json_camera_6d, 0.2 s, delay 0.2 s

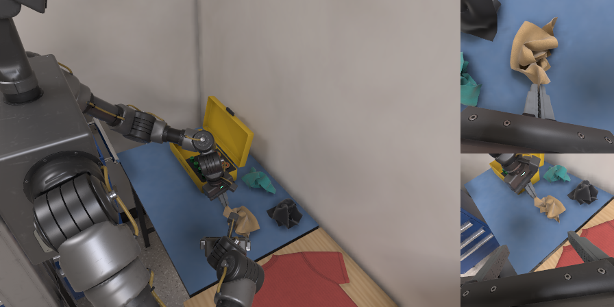R -16 262 1010, -3 8 100, 100 1 3, 110. L -21 190 1295, 22 74 63, -80 51 -32, 2. Base. Camera 1072, 3 -76 -65
{"right": {"position": [-0.016, 0.262, 1.010], "rotation": [0.004, -0.997, 0.078, 0.999, 0.006, 0.033], "gripper": 0.110}, "left": {"position": [-0.021, 0.190, 1.295], "rotation": [0.560, 0.433, -0.706, -0.798, 0.512, -0.319], "gripper": 0.002}, "base": [0.000, 0.000, 0.000]}

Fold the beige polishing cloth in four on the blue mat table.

{"right": {"position": [-0.016, 0.263, 1.010], "rotation": [0.004, -0.997, 0.079, 0.999, 0.007, 0.033], "gripper": 0.110}, "left": {"position": [-0.010, 0.136, 1.247], "rotation": [0.591, 0.267, -0.761, -0.675, 0.679, -0.286], "gripper": 0.002}, "base": [0.000, 0.000, -0.001]}
